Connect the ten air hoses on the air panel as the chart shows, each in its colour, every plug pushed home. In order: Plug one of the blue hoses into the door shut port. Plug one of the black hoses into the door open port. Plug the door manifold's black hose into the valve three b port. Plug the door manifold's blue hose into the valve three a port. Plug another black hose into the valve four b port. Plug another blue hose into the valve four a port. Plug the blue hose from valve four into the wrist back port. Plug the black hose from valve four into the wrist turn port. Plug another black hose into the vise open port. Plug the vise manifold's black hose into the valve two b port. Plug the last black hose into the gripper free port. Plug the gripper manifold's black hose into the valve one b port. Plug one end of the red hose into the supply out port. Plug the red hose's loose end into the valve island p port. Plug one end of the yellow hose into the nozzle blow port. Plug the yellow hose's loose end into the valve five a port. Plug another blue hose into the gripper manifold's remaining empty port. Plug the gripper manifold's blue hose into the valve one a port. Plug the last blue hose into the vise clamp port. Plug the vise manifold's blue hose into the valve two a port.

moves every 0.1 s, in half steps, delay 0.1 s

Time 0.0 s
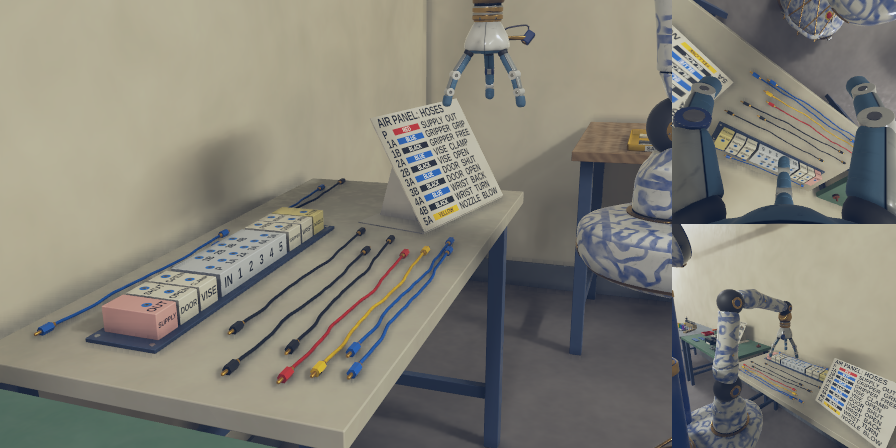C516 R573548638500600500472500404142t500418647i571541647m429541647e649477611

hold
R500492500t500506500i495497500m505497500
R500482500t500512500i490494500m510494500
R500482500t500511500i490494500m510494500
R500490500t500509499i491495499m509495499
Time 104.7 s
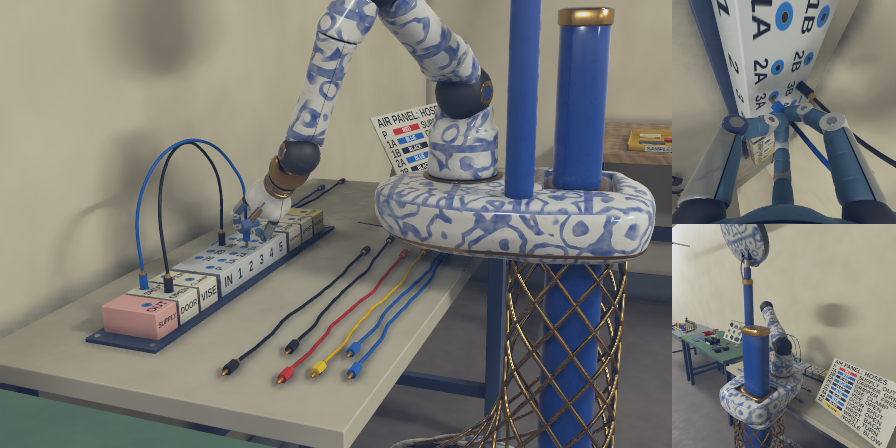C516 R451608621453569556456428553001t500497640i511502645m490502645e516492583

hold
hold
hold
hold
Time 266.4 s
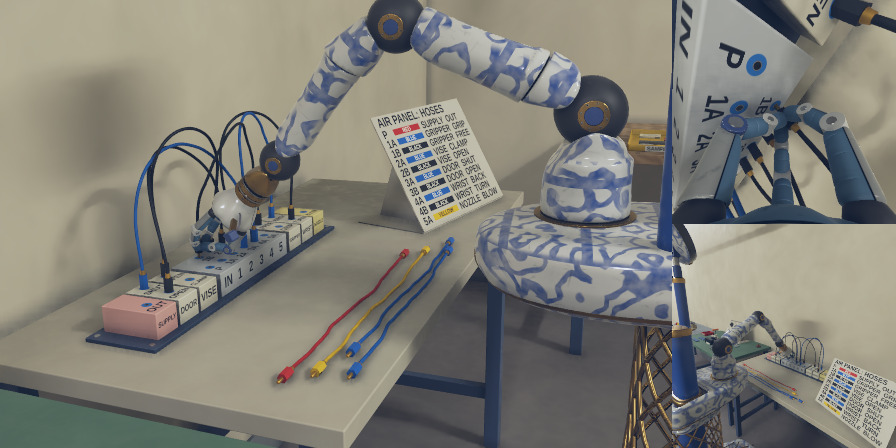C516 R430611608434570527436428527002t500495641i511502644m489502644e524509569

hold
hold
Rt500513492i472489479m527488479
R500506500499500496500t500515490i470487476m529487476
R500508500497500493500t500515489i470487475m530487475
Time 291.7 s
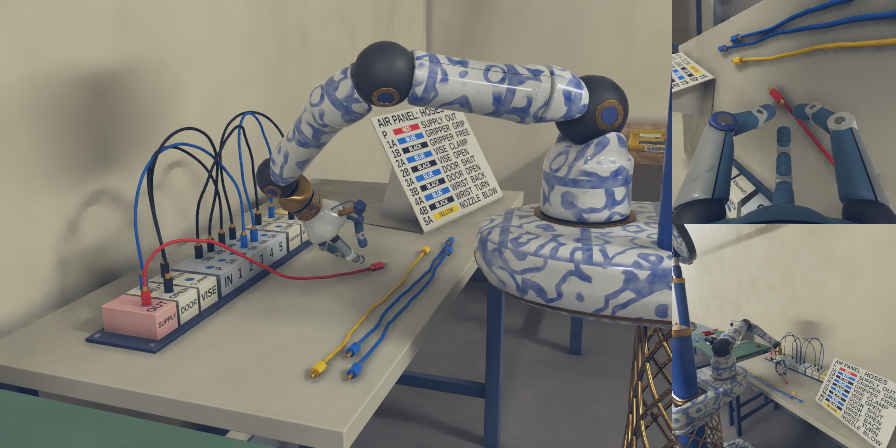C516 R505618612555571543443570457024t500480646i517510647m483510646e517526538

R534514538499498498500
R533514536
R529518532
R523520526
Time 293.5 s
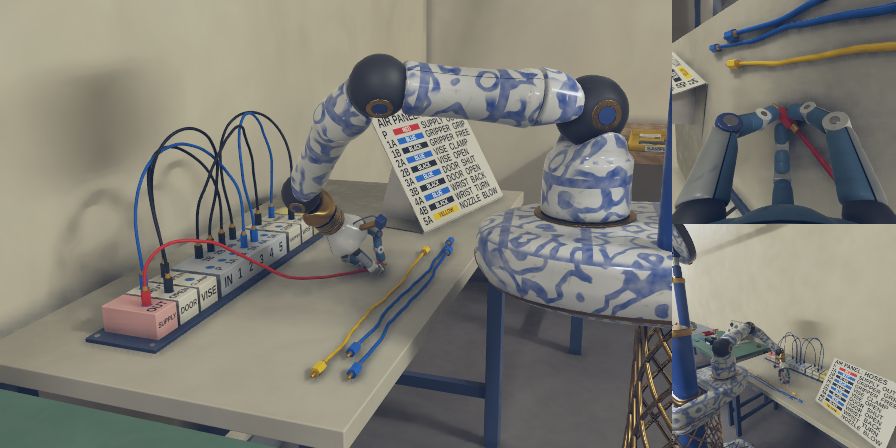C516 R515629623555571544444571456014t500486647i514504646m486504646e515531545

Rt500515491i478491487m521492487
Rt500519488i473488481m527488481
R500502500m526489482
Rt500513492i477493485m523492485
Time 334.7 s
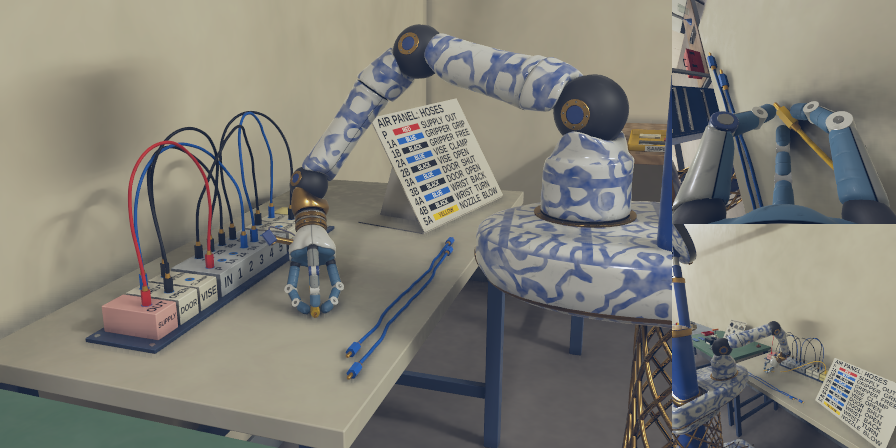C516 R486628567504571429496571571021t500481647i517507646m484507646e536523605

Rm499505501
R501506497i501506501m499506501
Rt500503500i498504501m502504501
Rt500505500i496502501m503502501
Rt500505500
Rt500505500i496502501m503502501
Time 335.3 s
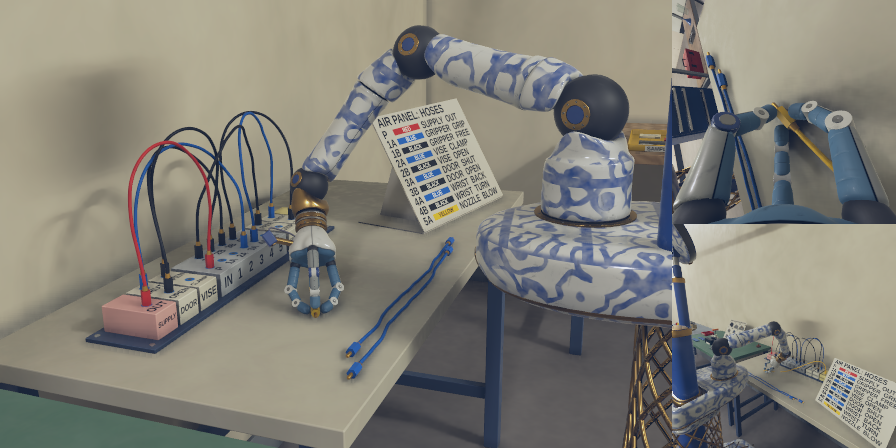C516 R486629567504571430496571571017t500483647i515505645m484505645e536523605

Rt500502499i497502500m503502500
Rt500510494i487496493m513496493
Rt500517489i477491485m523491485
Rt500519488i473489481m527489481
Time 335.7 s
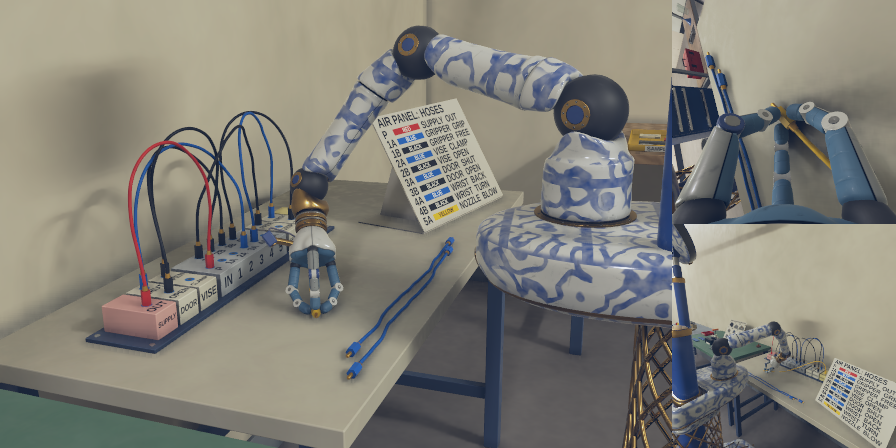C516 R486629567504571430496571571011t500488645i513504645m486504645e536523605

Rt500516491i477492485m523491485
Rt500513493
Rt500514491i477492484m523492485
Rt500515491
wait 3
R500502500
R500500500
R500498500
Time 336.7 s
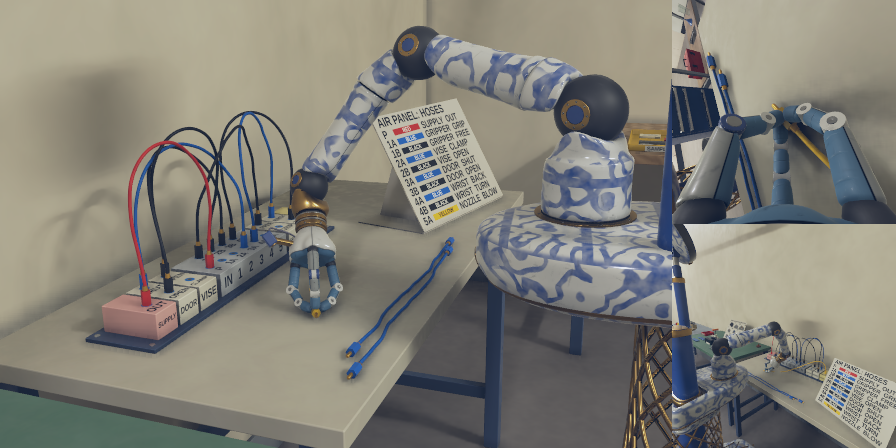C516 R486629567504571429496571570004t500492643i511501643m489502643e536523605

R501494502
R501478502
R499462503501500502500e514472503
R498452507505498507500
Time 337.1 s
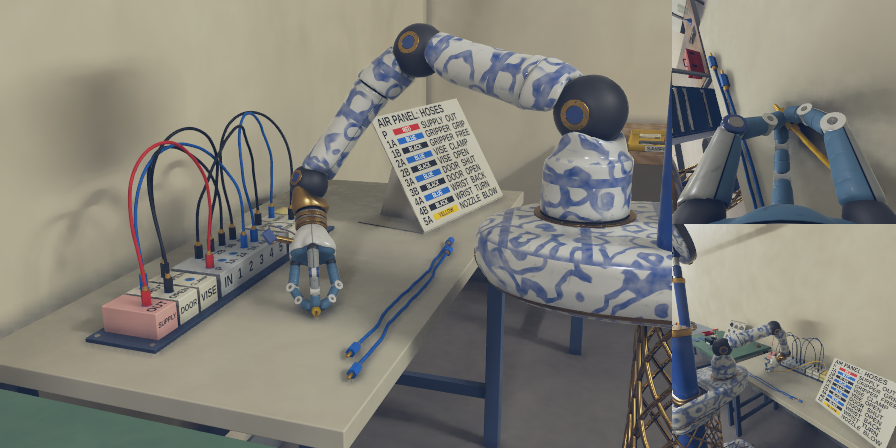C516 R486627567504571430496571571003t500495642i511502644m489503644e537521605

R498450516509496512500
R496452523514492518500
R495454532518490523500
R495456536521488526500
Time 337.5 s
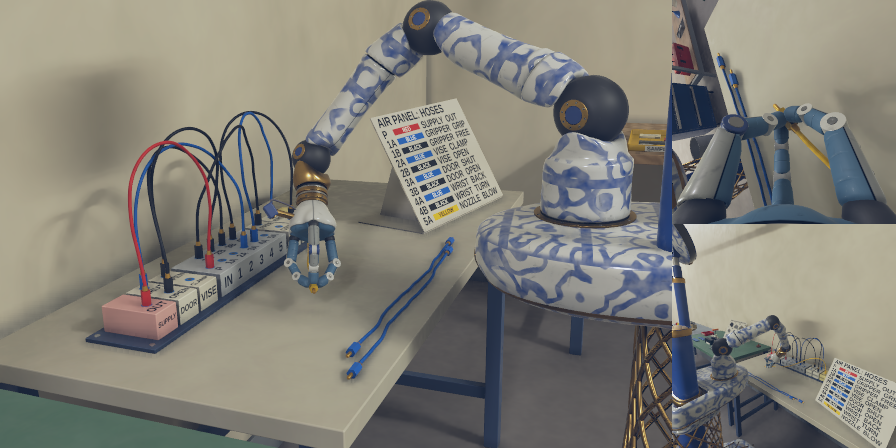C516 R485617570499576435488565575003t500495642i511502644m489503644e542511605

R494456539523486527500
R493458537523486527500
R493462537523486526500
R492466542525486525500
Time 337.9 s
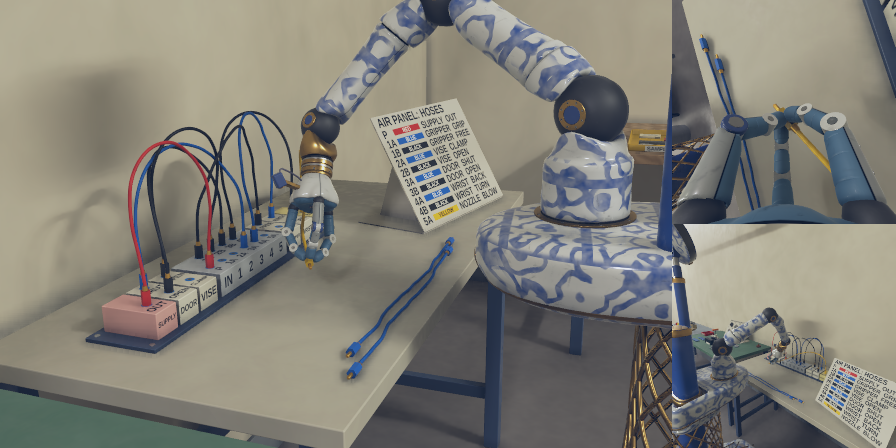C516 R484607579489584448468547582002t500495642i511502644m489503644e549499603

R493472543526486524500
R492480546526486524500
R491490549526484524500
R490496553528484523500
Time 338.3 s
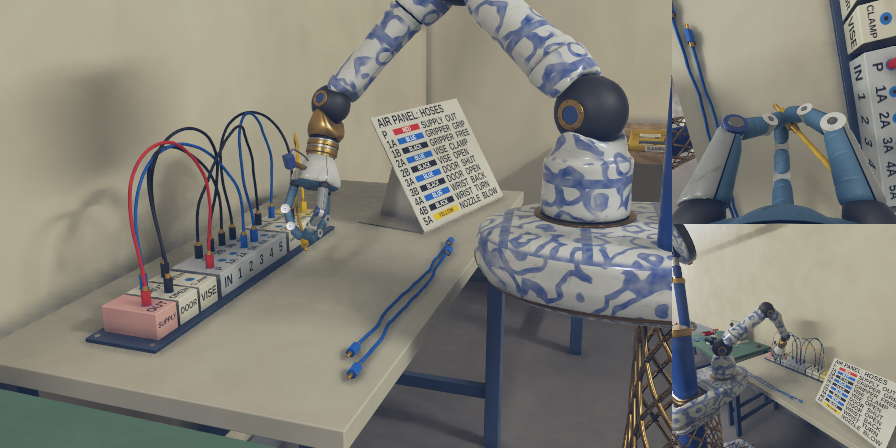C516 R482601589477590463453523585002t500495642i511502644m488503644e555491601

R491498555528486521500
R492500552529486521500
R491500555529486521500
R490498553531486520500
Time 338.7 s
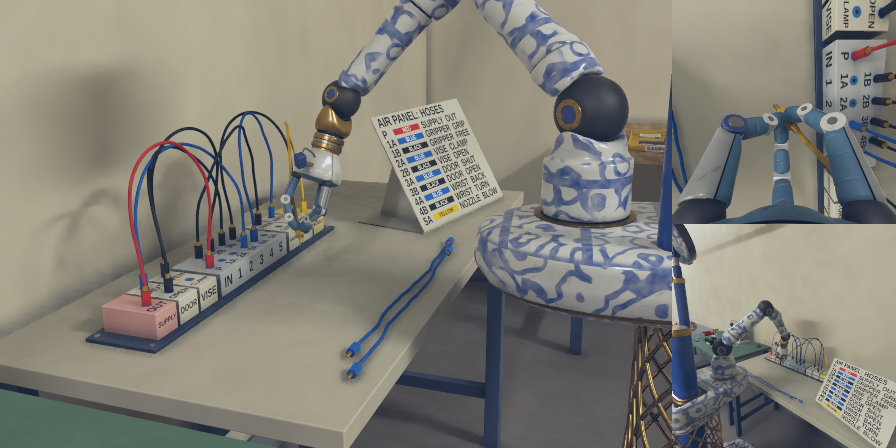C516 R479601601465591478441497581002t500495642i511502644m488503644e559489602

R491500555531486518500
R490500553531486518500
R490502553532486517500
R490500553534486517500
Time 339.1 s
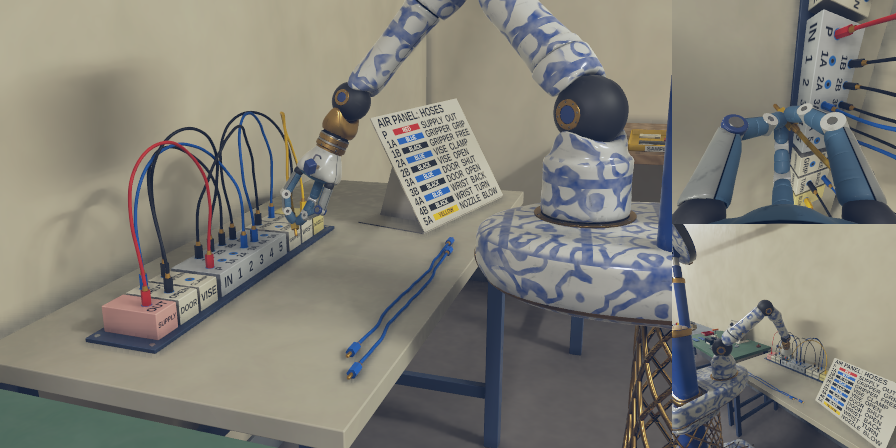C516 R477601613454589495435471570002t500495641i511502644m488503644e561488603

R490500551534486515500
R492502552534486515500
R492504552533488513500
R490506553533490513500
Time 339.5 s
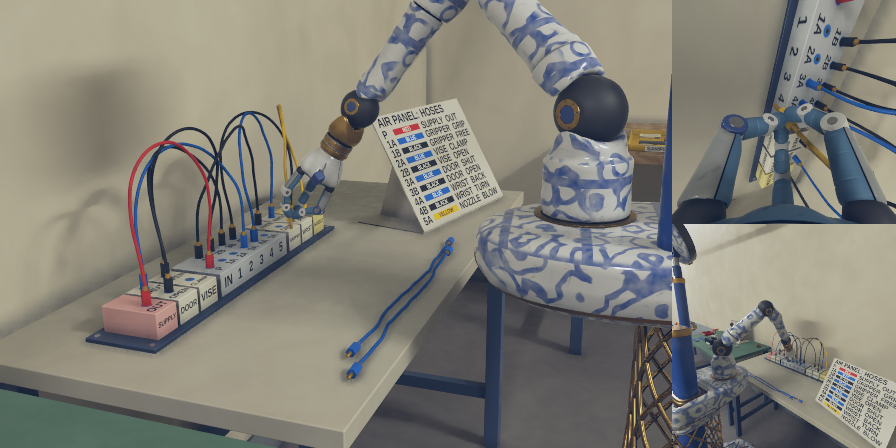C516 R475601625444582510433447552002t500495641i511502644m488503644e561489604

R486508553533490513500
R479512547530492510500
R473516541522494507500
R464520533514496503500
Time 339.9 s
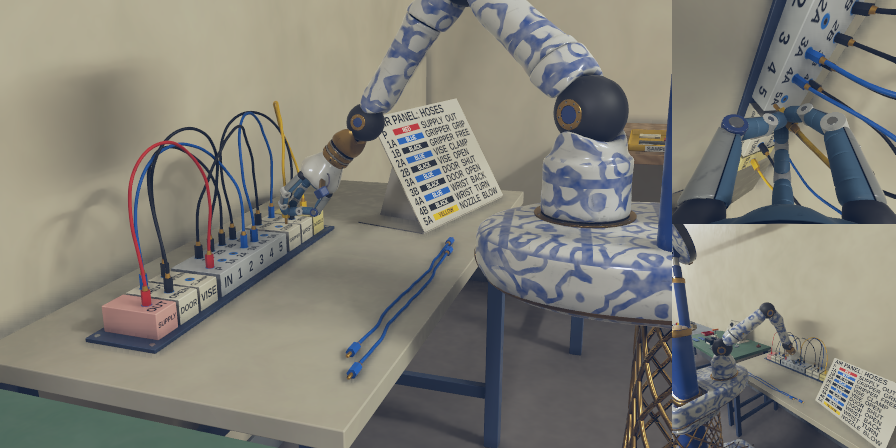C516 R471603637436573524435432533002t500496641i511502644m488503644e557492604

R457522527
R460516520503500501500
R470510512
R483504506
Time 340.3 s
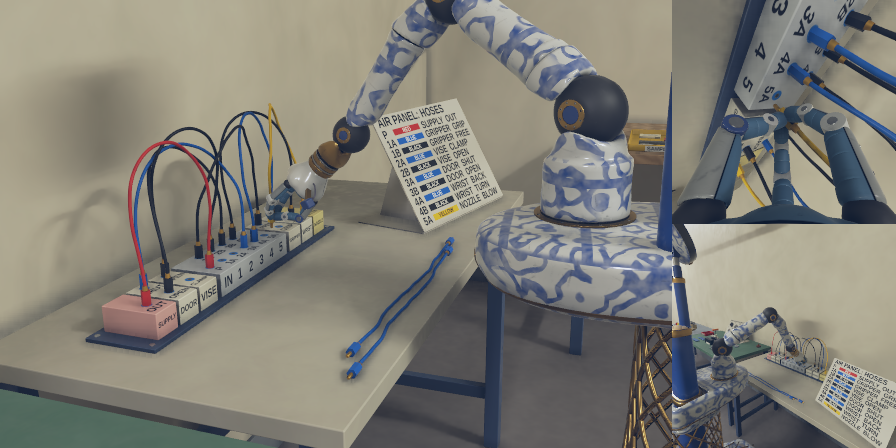C516 R463607643434570527435429527002t500496641i511502644m488503644e551500606

hold
hold
hold
hold
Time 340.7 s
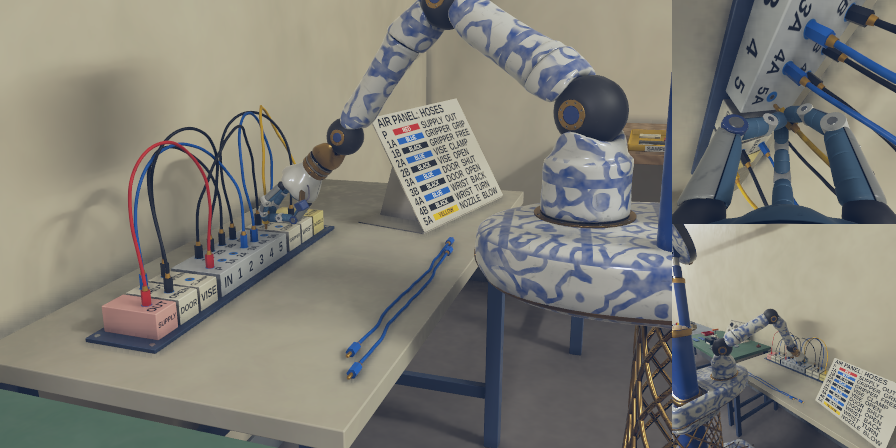C516 R460607644434570527435429527002t500496641i511502644m488503644e550502606

R495508498
R490514497
R491512499
R498506501
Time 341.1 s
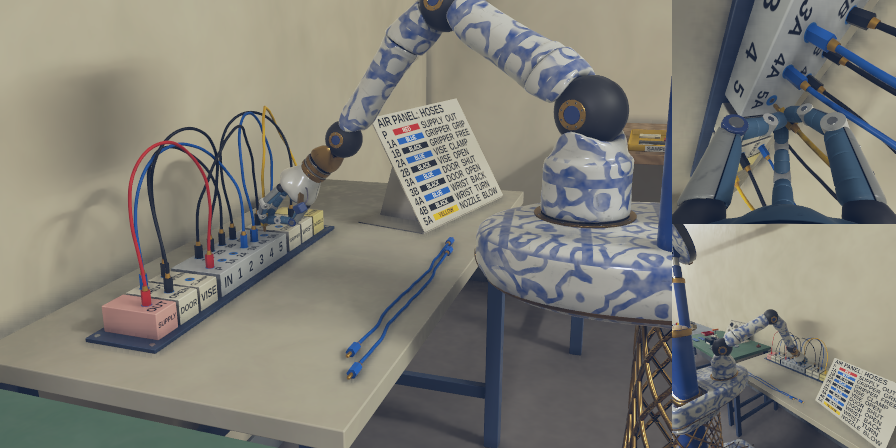C516 R459609644434570527435429527002t500496641i511502644m488503644e548503606

R500504500
R500504500
R500506500
R502506499
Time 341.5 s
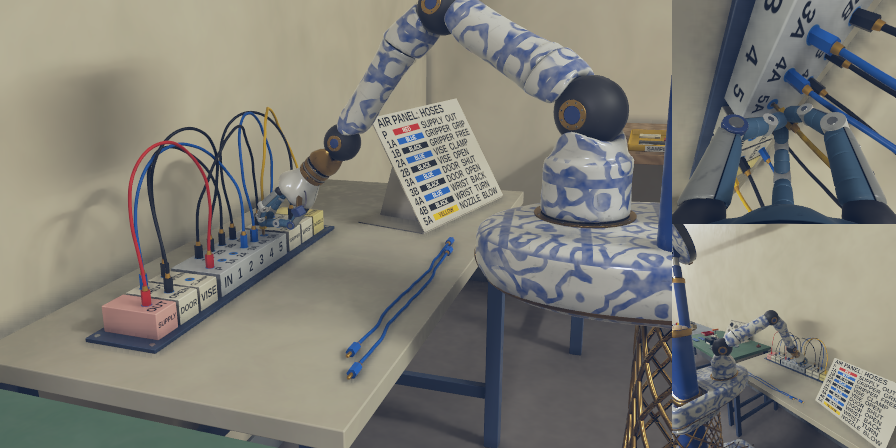C516 R459610644434570527435429527002t500496641i511502644m488503644e547504606

R500506500
R500508500
hold
hold
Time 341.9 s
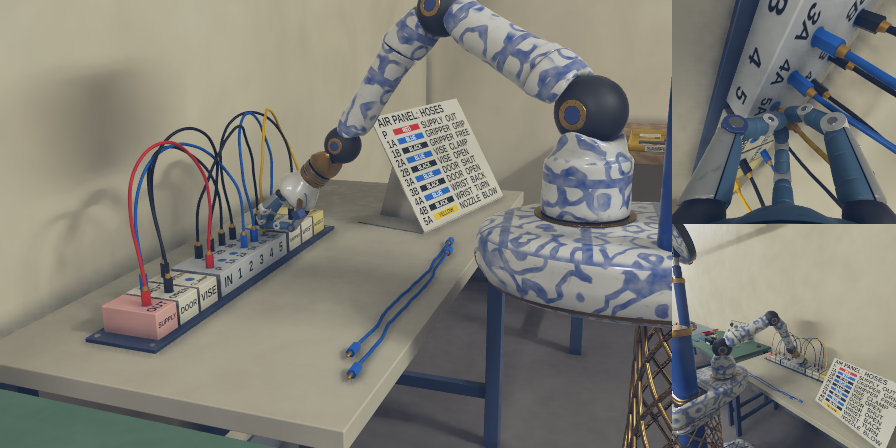C516 R459612644434570527435429527002t500496641i511503644m488503644e547505606

hold
hold
hold
hold
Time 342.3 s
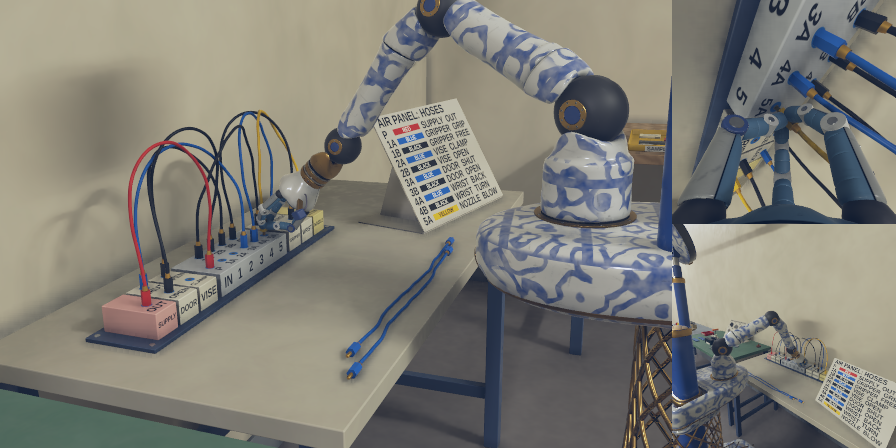C516 R459612644434570527435428527002t500496641i511503644m488503644e547505606

R500504500t500513491i472487478m528487478
R502508499499500496500t500514490i471487476m529487476
R502510499497500493500
R504512499496500491500t500514490
R504512499496500491500
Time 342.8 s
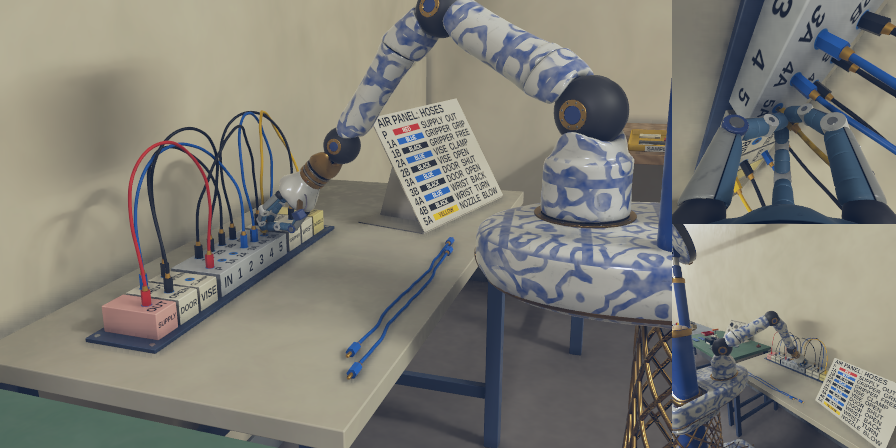C516 R459613644436572527434430527001t500497640i511503644m489503644e547505606

R501514497496500491500
R501516497496500491500
R504518499494500490500
R504520499495500491500
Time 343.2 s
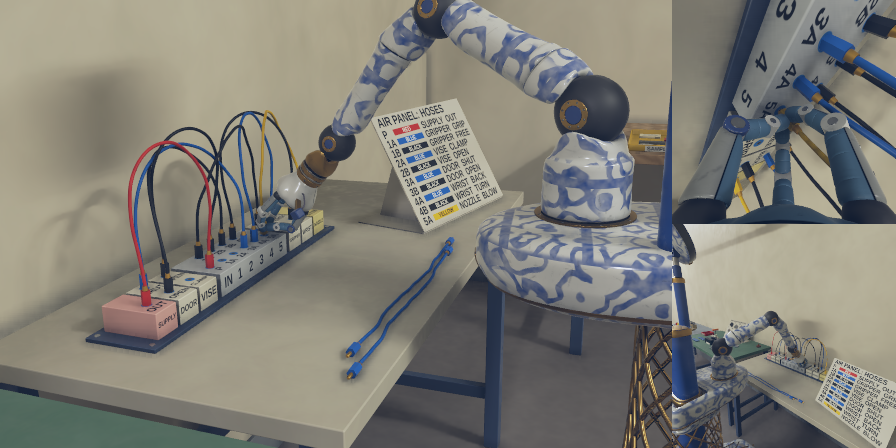C516 R459614644439575526430434528001t500499639i511504644m489504644e545505605

R504520499
R504518499
Rt500510493
Ri470485475
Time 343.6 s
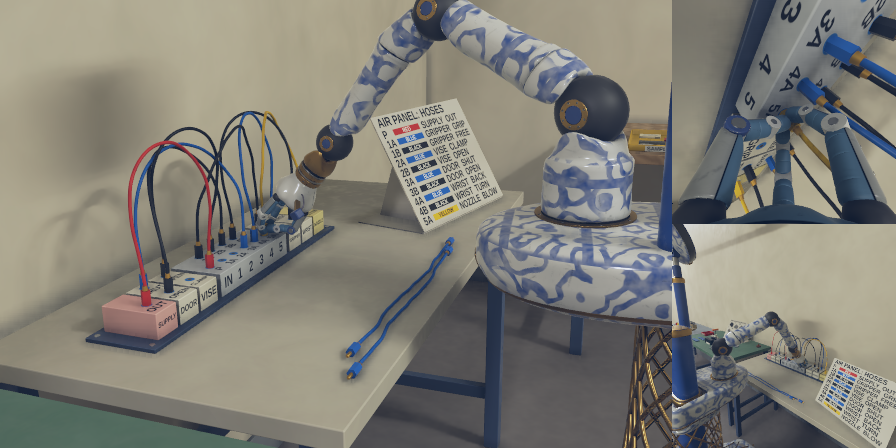C516 R459615644441577524429436529000t500500638i511504644m489505644e545506606

hold
hold
R503508497t500507495i473486478m527486479
R503502497t500497501i485493490m515493490
R503492497t500485507i500502500m500501500
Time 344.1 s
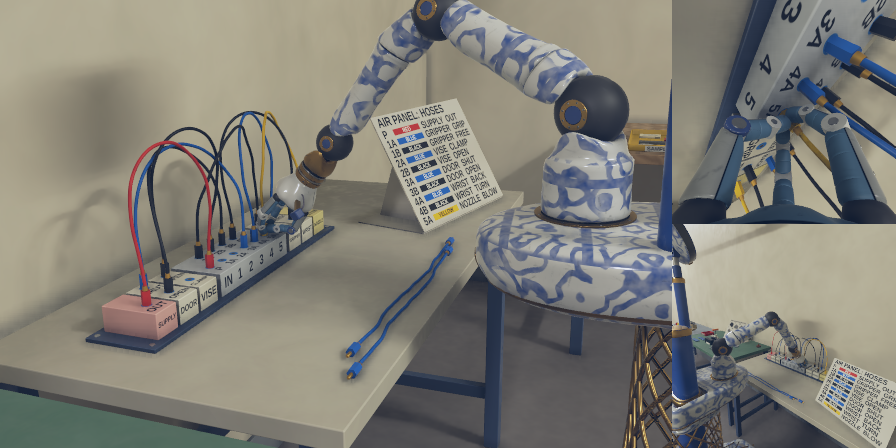C516 R459615644441577524429436530000t500500638i511504644m489505644e545506606

R507484495t500481508i506506502m494505502
R512478493i507507502m494507502
R519474493m494506502
R532476488i503502501m498502501
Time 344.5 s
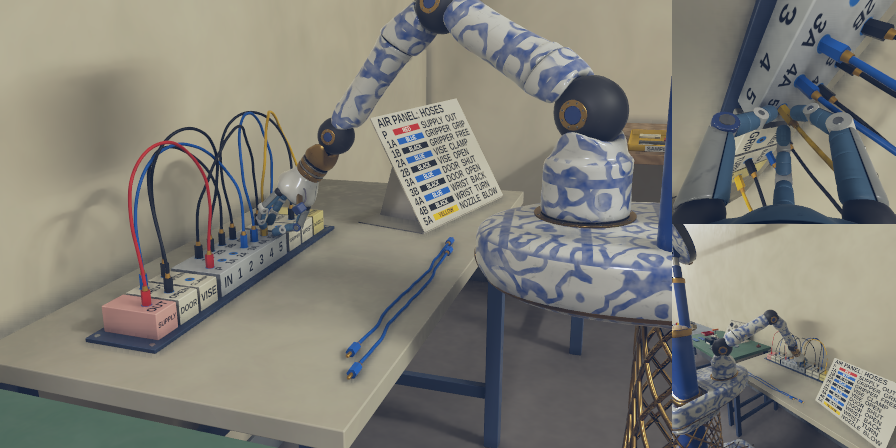C516 R461611643442578524428437530021t500482646i516509646m484509646e547503605

R545476483
R556476478503498497500
R562474478506496493500i499500500
R561468481510492487500
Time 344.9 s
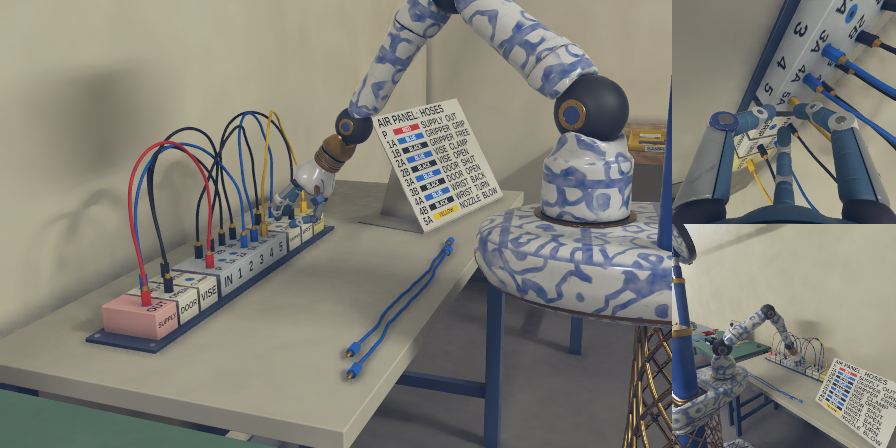C516 R472606639443578525427438528024t500481647i518510647m482510647e552495602

R557462487515488483500
R552458491517484478500
R549454494520482475500
R548452496521480472500
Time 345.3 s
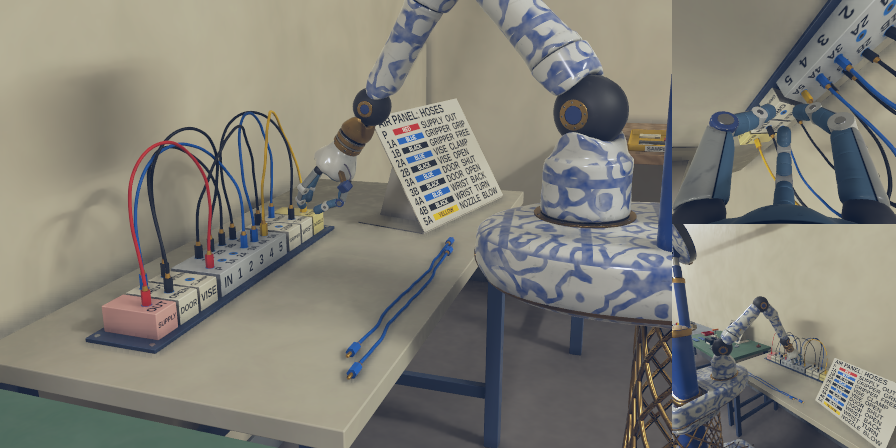C516 R484598636450582529418445513024t500481647i517510647m482510647e557483593

R548452496521480472500
R548452496520482473500
R546452497519482471500
R547454499519480471500
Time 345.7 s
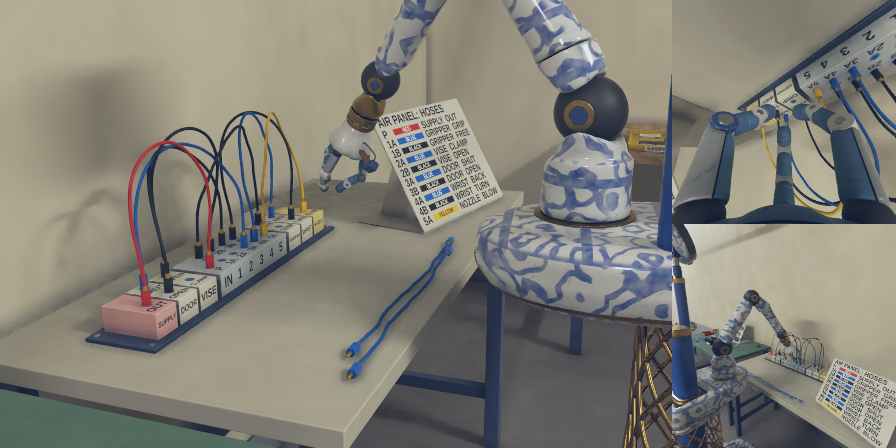C516 R495587635462585535408461493023t500481647i517510647m482510647e561474580

R549458500518480469500
R555466502516480470500
R556476506516480470500
R561486513516480468500
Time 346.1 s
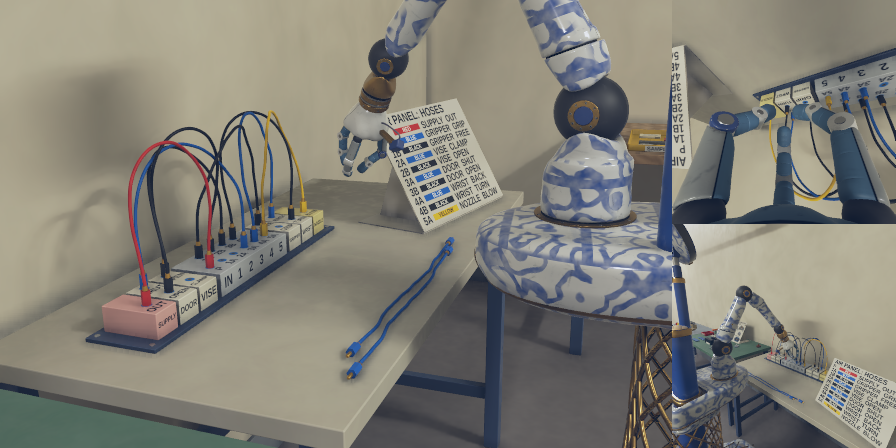C516 R507579635474587542405483475023t500481647i517510647m482510647e566469571

R560494517516480468500
R562498517514480469500
R562498517514480469500
R564502516511480468500
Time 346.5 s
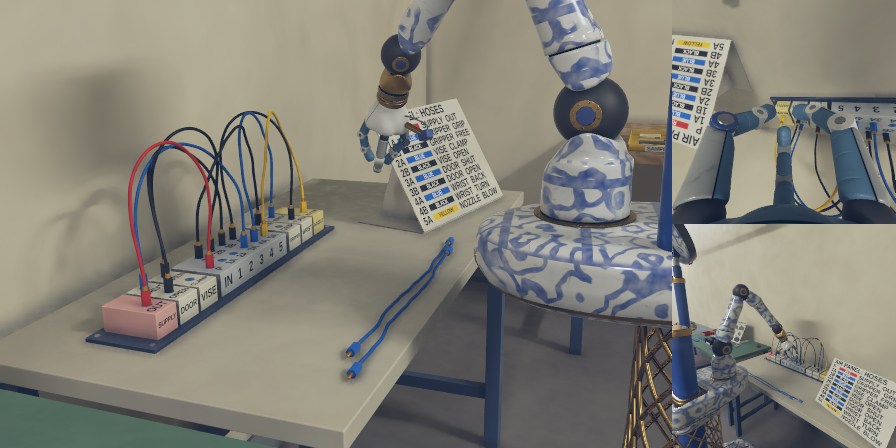C516 R521578639487587548409508460023t500481647i517510647m482510647e569467568

R560508516511480468500
R554518513511480468500
R549532509509480467500
R542544508509482467500
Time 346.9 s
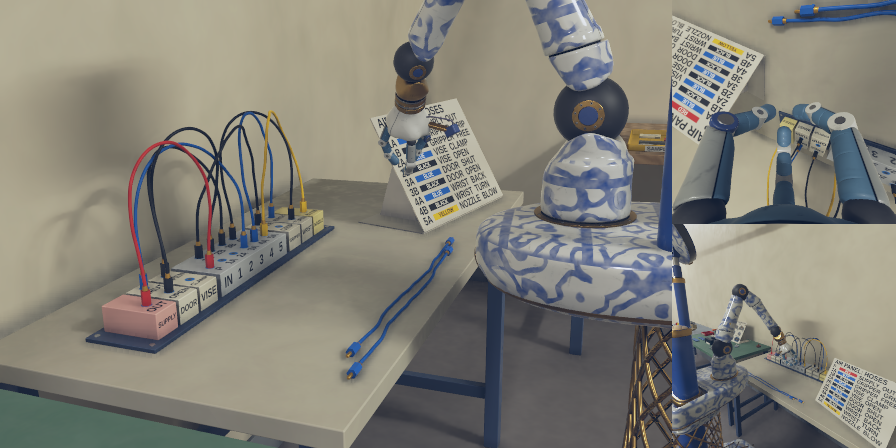C516 R534581642499584554421532448023t500481647i517510647m482510647e569467567

R538552505509482467500
R535556502507482467500
R535558502507482467500
R533558502506482466500
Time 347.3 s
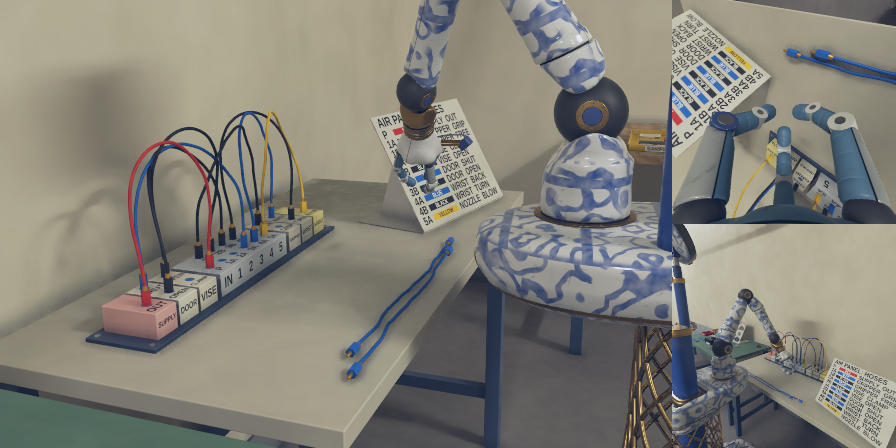C516 R542592643512580559440553440023t500481647i517510647m482510647e557472567

R533558502504482466500
R533560502503484469500
R531560503504486471500
R524558506502490478500
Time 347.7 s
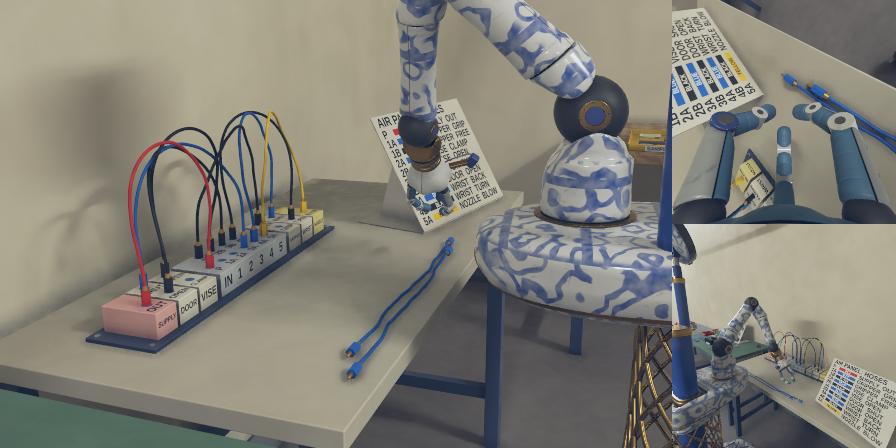C516 R550605644523574563462567436023t500481647i517510647m482510647e540485567

R517556506501494485500
R513548506501496491500
R507538506
R502520506
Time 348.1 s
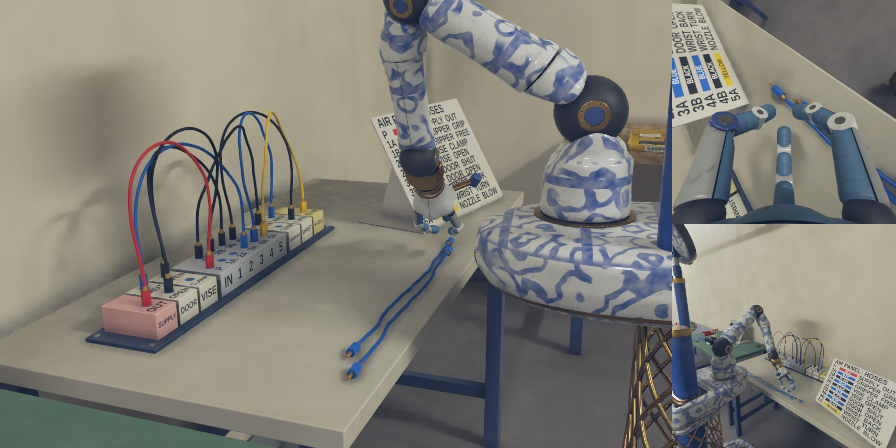C516 R553617645527571565473571435023t500481647i517510647m482510647e530498570

R501506502
hold
hold
hold
R506506521
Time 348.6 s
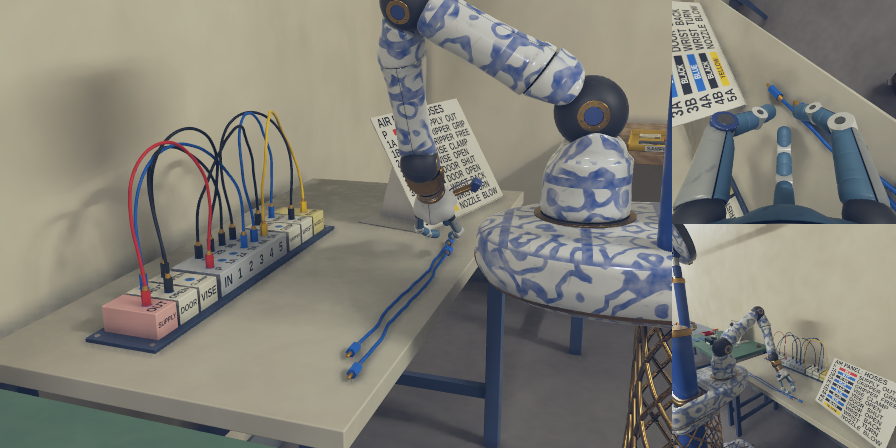C516 R553618646527571565473571435023t500481647i517510647m482510647e529500572

R512514542
R514516553
R515514550502500499500
R512516542
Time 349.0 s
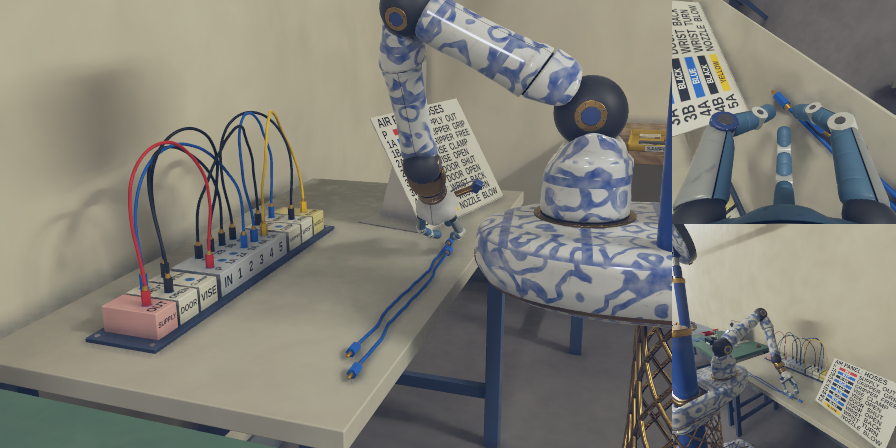C516 R555621654527571565473571435023t500481647i517510647m482510647e529503578

R510520537
R505524524
R504526511
R501524504
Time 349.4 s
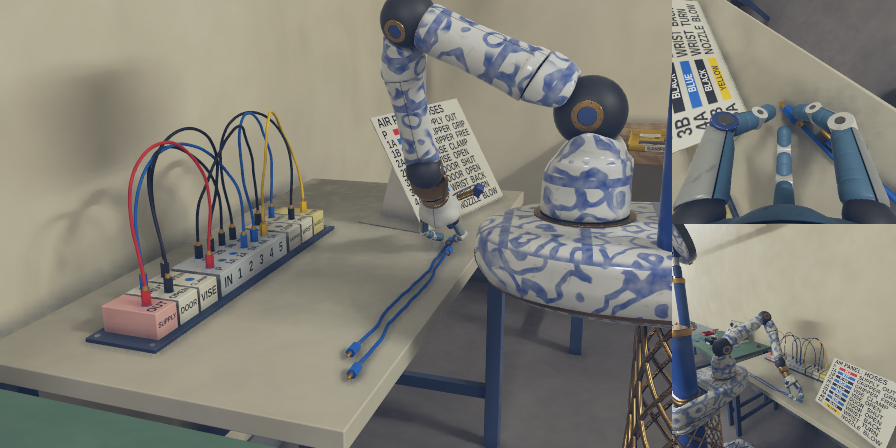C516 R558625661528570566473571435023t500481647i517510647m482510647e530509586

R500522500
R500514500
hold
Ri501506502
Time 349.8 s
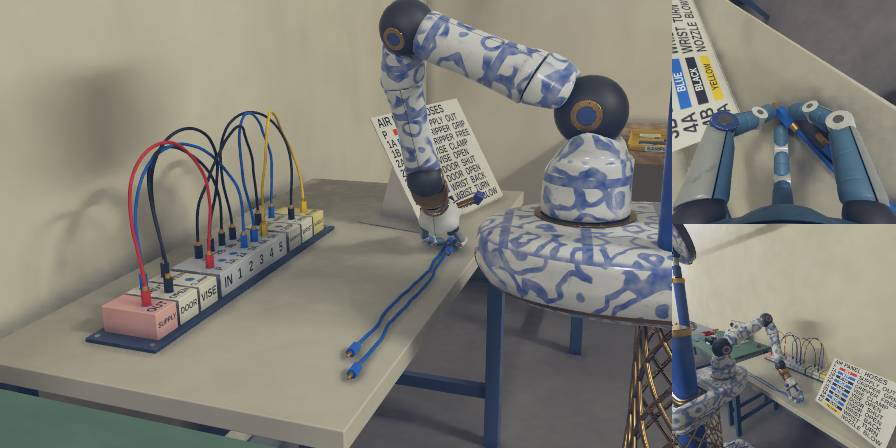C516 R558629662528570566473572436020t500481647i516505645m483505645e529511588

Ri502507502m499507502
Ri502508503
Rt500503500i499505502m501506502
Rt500505500i497503502m503503502
Rt500505500i496502501
Rt500505500i496502501m504502501
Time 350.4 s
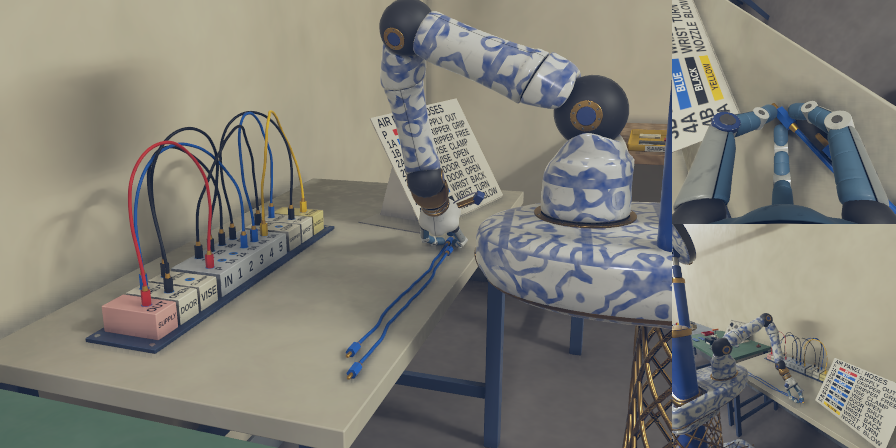C516 R558629662527570566473572436017t500483647i515505645m484504645e530511588

Rt500504498i494501498m506502498
Rt500512493i484495491m516496491
Rt500519488i475490483m525491483
Rt500520488i474489482m526490482
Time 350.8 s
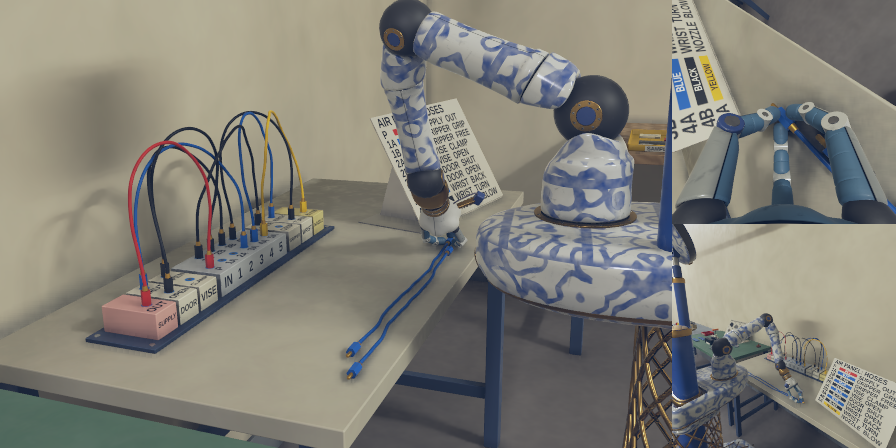C516 R558629662527570566473572436011t500487646i513503645m486503645e530512588

Rt500517490i477492485m524492485
Ri477494485
Rt500517489
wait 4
R499502498
R499498498
R499496498
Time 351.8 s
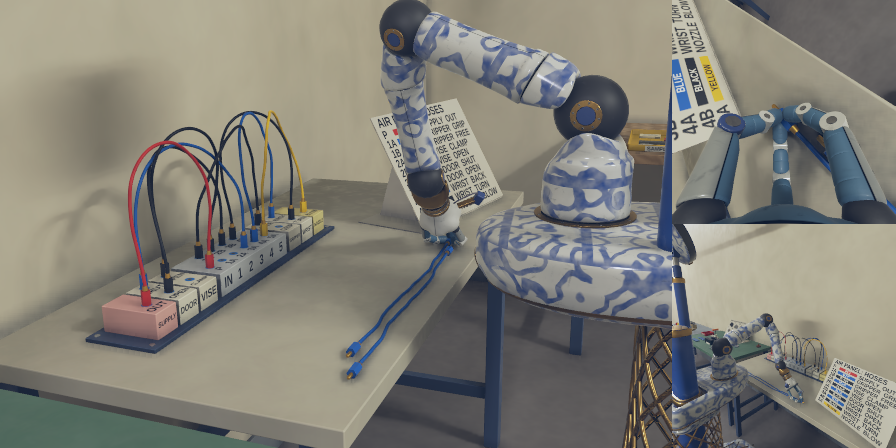C516 R558629662528570566473572436005t500490644i511501643m489501643e530512588

R497492499
R497478499t500516490i476493484m524492484
R498462501501500502500i477491483
R497452499501502508500
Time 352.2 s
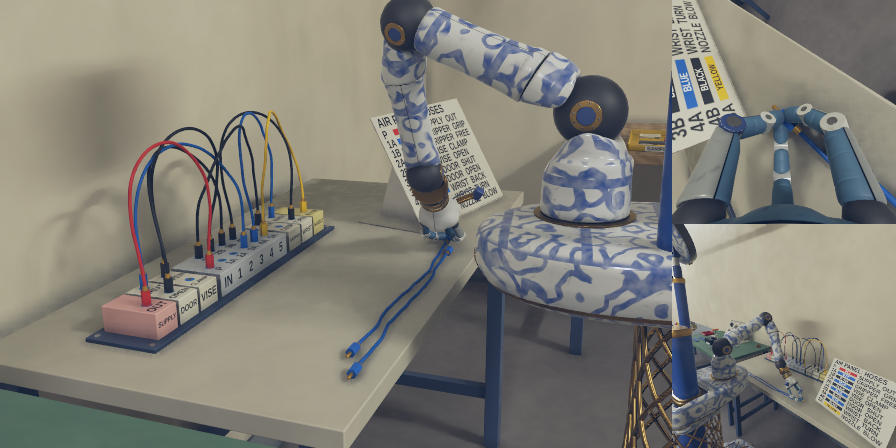C516 R558626662527570566473571435004t500492643i510502644m489502644e530509587

R496450500500504511500
R497468499499504509500
R498488501
hold
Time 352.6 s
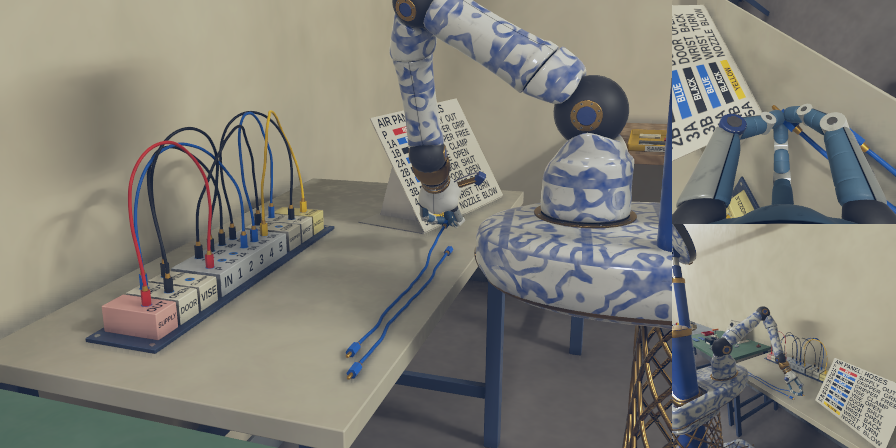C516 R557617662524572565467569436004t500492643i510502644m489502644e535500585

hold
hold
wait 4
R494476500499506513500
R485452501497512527500
